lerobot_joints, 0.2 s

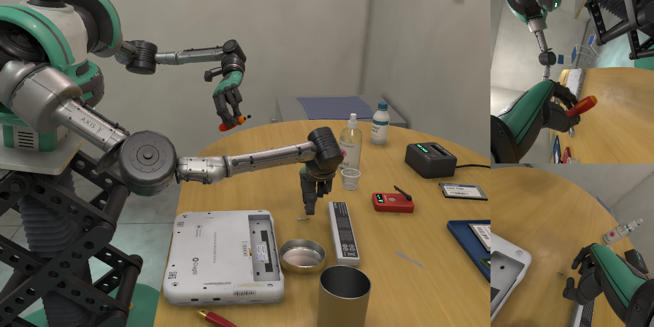R joints 62 21 -42 54 78 -79 -73, 605 -124 31, 1 0 -100, 6 100 0, 10, tips 17 28 106, 19 61 107, 7 44 73, -10 40 65, -21 39 58. L joints 34 58 -28 107 116 -74 -105, 442 155 141, 33 -45 -83, 54 81 -22, 14, tips 15 -31 124, 24 -61 125, 7 -60 125, -11 -43 56, -22 -42 51. Torso joints 220. Camera 439 -1012 574, 2 90 -43, 100 -3 0
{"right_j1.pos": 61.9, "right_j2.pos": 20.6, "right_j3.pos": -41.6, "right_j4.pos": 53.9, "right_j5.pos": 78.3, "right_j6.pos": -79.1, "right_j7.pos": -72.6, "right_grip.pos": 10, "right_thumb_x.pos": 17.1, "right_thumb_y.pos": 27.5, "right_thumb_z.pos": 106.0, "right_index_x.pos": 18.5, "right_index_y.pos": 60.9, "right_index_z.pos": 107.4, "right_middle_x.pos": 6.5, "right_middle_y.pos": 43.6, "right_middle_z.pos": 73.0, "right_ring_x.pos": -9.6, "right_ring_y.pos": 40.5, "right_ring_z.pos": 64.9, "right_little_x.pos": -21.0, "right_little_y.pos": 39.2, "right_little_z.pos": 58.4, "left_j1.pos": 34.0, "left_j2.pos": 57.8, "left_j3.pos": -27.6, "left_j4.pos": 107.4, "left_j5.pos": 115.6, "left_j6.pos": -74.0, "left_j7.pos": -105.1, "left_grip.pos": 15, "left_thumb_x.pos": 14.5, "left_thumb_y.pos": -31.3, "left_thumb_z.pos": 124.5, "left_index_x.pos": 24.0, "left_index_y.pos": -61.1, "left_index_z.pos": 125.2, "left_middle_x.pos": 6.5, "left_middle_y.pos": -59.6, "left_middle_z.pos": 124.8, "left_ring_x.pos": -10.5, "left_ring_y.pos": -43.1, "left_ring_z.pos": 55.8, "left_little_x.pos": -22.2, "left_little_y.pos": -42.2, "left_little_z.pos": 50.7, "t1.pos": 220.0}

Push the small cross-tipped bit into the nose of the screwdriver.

{"right_j1.pos": 61.9, "right_j2.pos": 20.6, "right_j3.pos": -41.6, "right_j4.pos": 53.9, "right_j5.pos": 78.3, "right_j6.pos": -79.1, "right_j7.pos": -72.6, "right_grip.pos": 8, "right_thumb_x.pos": 17.2, "right_thumb_y.pos": 31.3, "right_thumb_z.pos": 106.5, "right_index_x.pos": 17.4, "right_index_y.pos": 62.0, "right_index_z.pos": 107.7, "right_middle_x.pos": 6.0, "right_middle_y.pos": 43.6, "right_middle_z.pos": 74.1, "right_ring_x.pos": -9.7, "right_ring_y.pos": 40.2, "right_ring_z.pos": 66.5, "right_little_x.pos": -21.0, "right_little_y.pos": 39.2, "right_little_z.pos": 59.9, "left_j1.pos": 34.0, "left_j2.pos": 57.8, "left_j3.pos": -27.6, "left_j4.pos": 107.4, "left_j5.pos": 115.6, "left_j6.pos": -74.0, "left_j7.pos": -105.1, "left_grip.pos": 0, "left_thumb_x.pos": 16.8, "left_thumb_y.pos": -47.7, "left_thumb_z.pos": 119.4, "left_index_x.pos": 22.4, "left_index_y.pos": -52.7, "left_index_z.pos": 122.3, "left_middle_x.pos": 5.5, "left_middle_y.pos": -53.4, "left_middle_z.pos": 122.0, "left_ring_x.pos": -10.7, "left_ring_y.pos": -43.4, "left_ring_z.pos": 55.8, "left_little_x.pos": -21.7, "left_little_y.pos": -41.9, "left_little_z.pos": 51.1, "t1.pos": 220.0}
